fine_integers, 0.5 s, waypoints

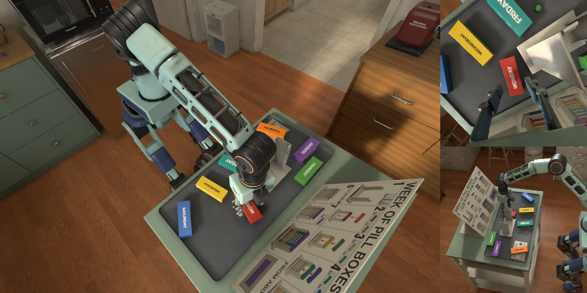R 610 -117 60, 0 0 -100, 34 94 0, 60. Camera 751 -319 717, -44 37 -82, 73 68 -9
61005,-11741,6023,-5402,-30928,68,6000

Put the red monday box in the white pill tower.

61162,-11646,3259,-5385,-30962,68,5999
